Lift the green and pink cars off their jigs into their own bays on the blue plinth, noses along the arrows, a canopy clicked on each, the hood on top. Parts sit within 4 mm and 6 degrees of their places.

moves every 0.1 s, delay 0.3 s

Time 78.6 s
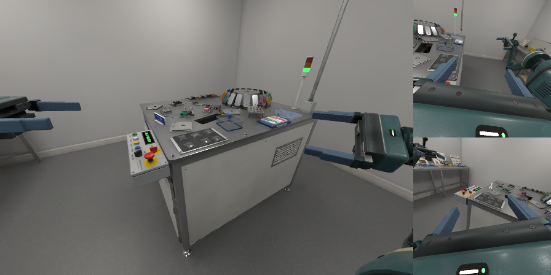C528 R561534324419507558552461576110e601602270 L426522319594509534534500406110e380574251 E486528

hold
R500498500 L500498500
R500493500e500493500 L500493500e500493500
R500485500e499485500 L500485500e500485500
R500478500e500478500 L500478500e500478500
R500474500e503475502 L500474500e500475501
R500474500e503475502 L500475500e500476501
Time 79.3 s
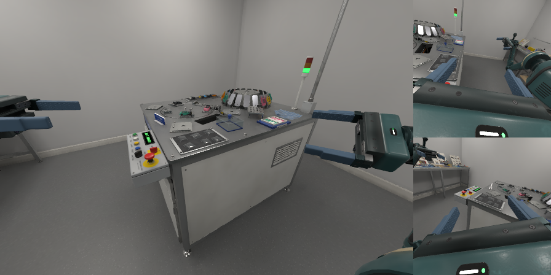C528 R561533324419507558552461576110e601603270 L426521319594509534534500406110e380575251 E486528

R500475500e502476501 L500476500e500477501
R500478500e500478500 L500478500e500478500
R500480500e499479499 L500479500e500479500
R500479500e499479500 L500478500e500478500
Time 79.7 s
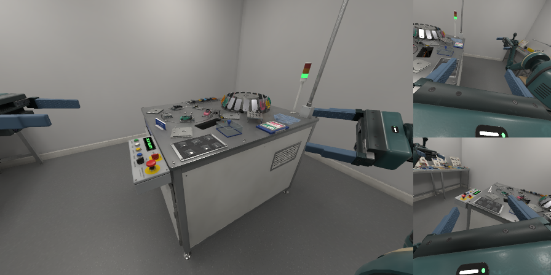C528 R561532324419507558552461576110e602601271 L426520319594509534534500406110e380573252 E486528

R500478500e500478500 L500478500e500478500
R500478500e500478500 L500478500e500478500
R500479500e500479500 L500479500e500479499
R500481500e499480499 L500480500e500480499
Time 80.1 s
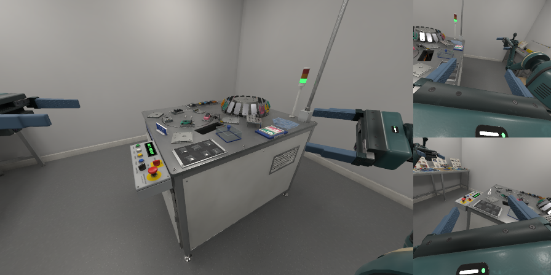C528 R561532324419507558552461576110e602601271 L427520319594509534534500406110e380573252 E486528

R500485500e495484497 L500485500e500483497
Re495492497
hold
L500500500
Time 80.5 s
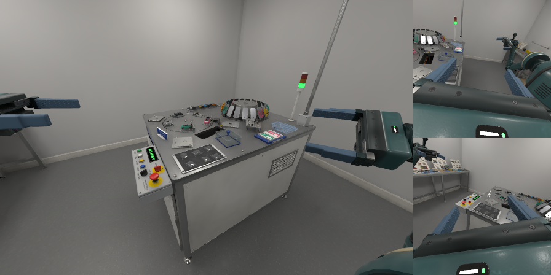C528 R561533324419507558552461576110e601602271 L426521319594509534534500406110e380573251 E486528

hold
hold
R500499500
B503498498
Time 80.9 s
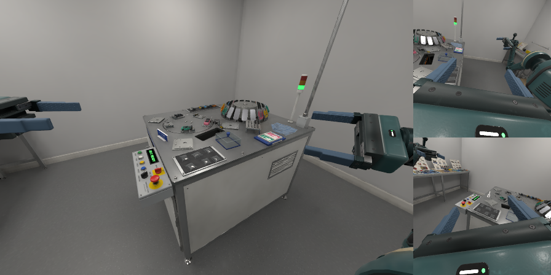C528 R561534324419507558552461576110e601602270 L426522319594509534534500406110e380574251 E486528

L500500500 B508495494
B516491488
B523487483
B530482477
B536478472
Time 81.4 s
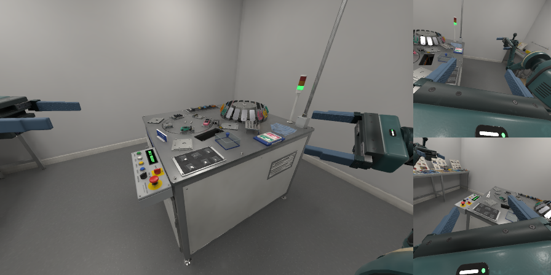C528 R561534324419507558552461576110e601602271 L426522319594509534534500406110e380574253 E486528

B542474468
B548471464
B552468461
B555465458
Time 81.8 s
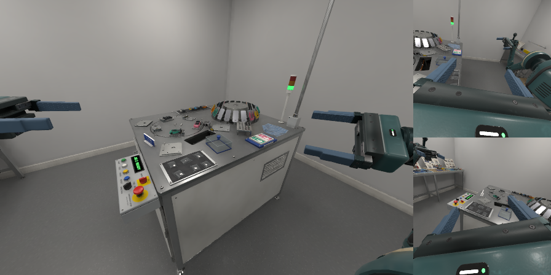C528 R561534324419507558552461576110e602602272 L426522319594509534534500406110e381574255 E486528

B558463456
B561462454
B562461452
B563460451
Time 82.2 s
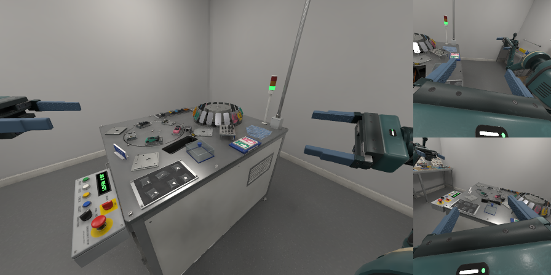C528 R561534324419507558552461576110e601602270 L426522319594509534534500406110e380574251 E486528

B562461452
B561462453
B559463455
B557464456
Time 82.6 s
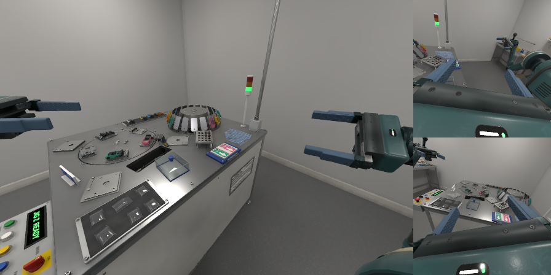C528 R561534324419507558552461576110e603602272 L426522319594509534534500406110e382574257 E486528

B553466459
B549469462
B544473467
B539477471
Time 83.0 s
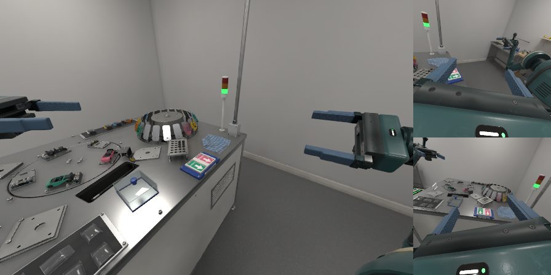C528 R561534324419507558552462576110e601602270 L426522319594509534534500406110e380574251 E486528

B533480475
B527484480
B519489485
B512493491
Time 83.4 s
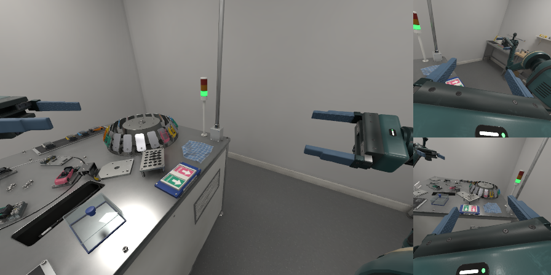C528 R561534324419507558552461576110e602602271 L426522319594509534534500406110e381574254 E486528

hold
hold
hold
hold
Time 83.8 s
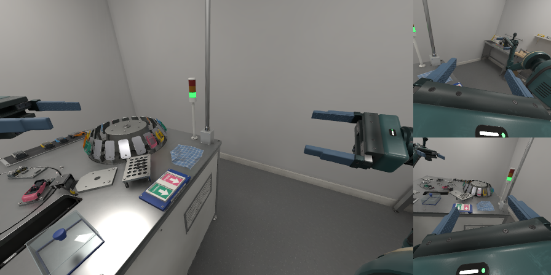C528 R561534324419507558552461576110e601602270 L426522319594509534534500406110e380574251 E486528

hold
E502501
E518505
E547513
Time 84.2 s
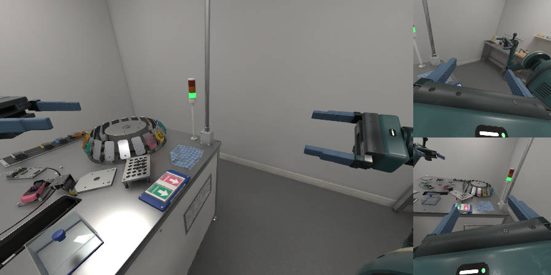C528 R561534324419507558552461576110e601602270 L426522319594509534534500406110e380574251 E486528

E582523
E611531
E624535
E619533
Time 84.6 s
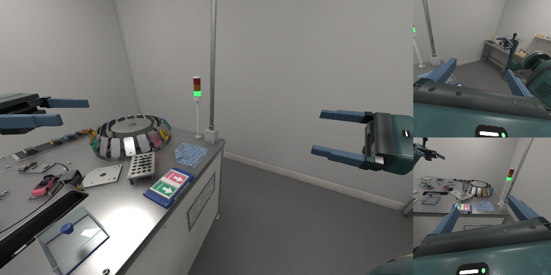C530 R570533317425507566559461571110e605601260 L436521326597509524524500403110e383573263 E492530

E596527
E560517
hold
hold
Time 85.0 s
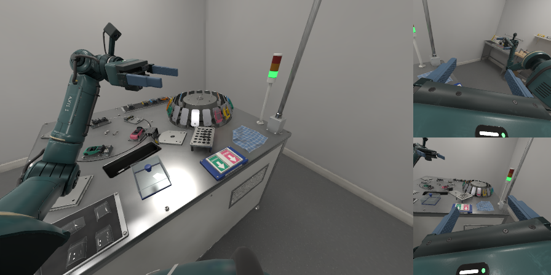C538 R607529270470507595587461530110e607598203 L497518346595509471471500404110e419570320 E523538

hold
hold
hold
hold
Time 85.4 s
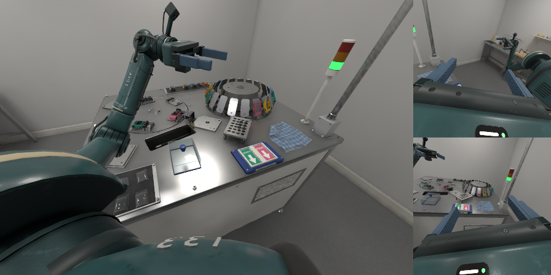C540 R611529259480507598590461521110e604597192 L509517346592509461461500408110e429569328 E529540

L492507505502500504460
L483515511504499509460
L475522516506499514460
L470526519506499517465
L468528521507499518500
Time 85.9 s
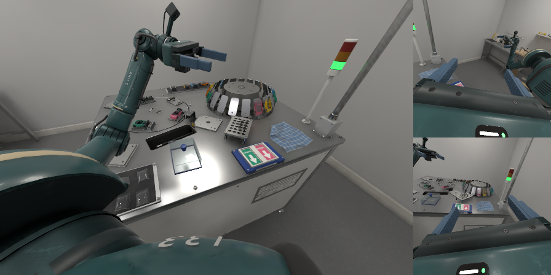C540 R611529259480507598590461521110e604597192 L506520348591515462462500408097e426567328 E529540

L467528521507499518500
L467528521508499519500
L467528521507499519500e483478497
L466528521507498519500e480476495
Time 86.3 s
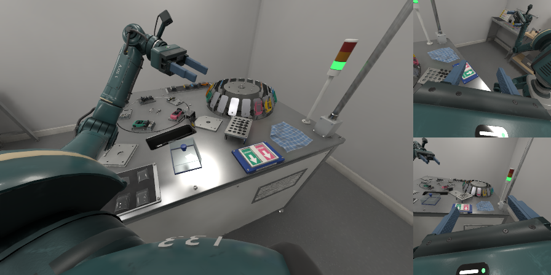C540 R611529259480507598590461521110e604597192 L493531356585540466463500407062e420561327 E529540

L465528521507498518500e481475495
L466527521507499518500e486479495
L466527521507499518500e489481496
L465527521507499519500e491482496
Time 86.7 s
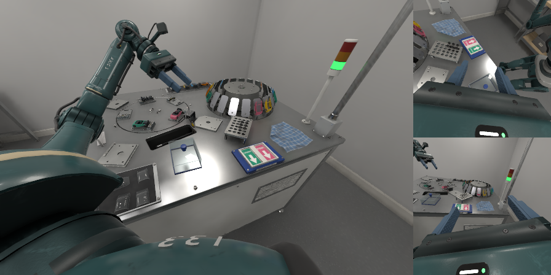C540 R611529259480507598590461521110e604597192 L479543365572564473465499406062e413552326 E529540

L465526522507498519500e494486497
L464525522507498519500e497489499
L465526522507499519500e499492500
L464525522507499519500
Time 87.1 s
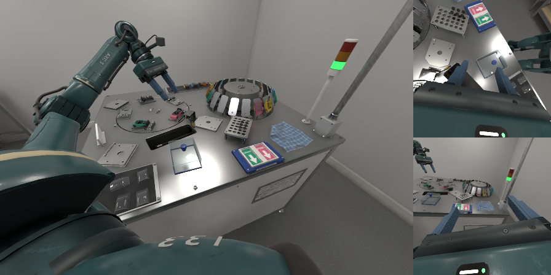C540 R611529259480507598590461521110e604597192 L463555375550585482467499405062e409544324 E529540

L464525521506499518500
L464525521506499518500
L465525521506499519500
L465524522507498519500
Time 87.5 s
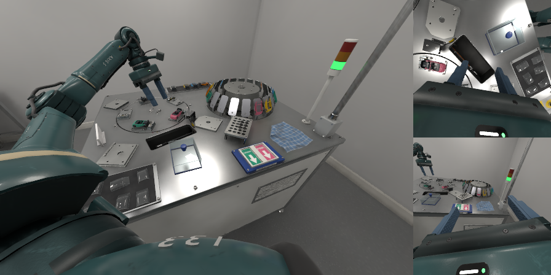C540 R611529259480507598590461521110e604597192 L447566384526596491469499405062e409542324 E529540

L465523522507498519500
L464523522506499519500
L465523522506499519500
L466524521506499519500
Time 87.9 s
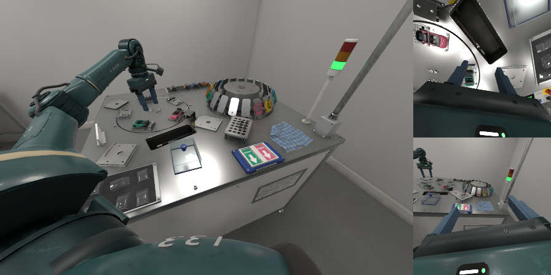C540 R611529259480507598590461521110e604597192 L434575392502600499471500404062e410542325 E529540

L468525519506499518500
L471524517505499517500
L477522515505499515500
L485517511504500511500
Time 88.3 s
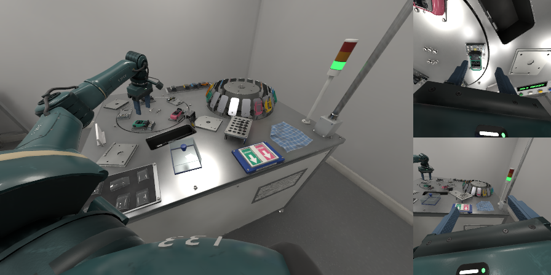C540 R611529259480507598590461521110e604597192 L420585401476597506473499404062e412544326 E529540

L490511506503500507500
L495505503
hold
hold
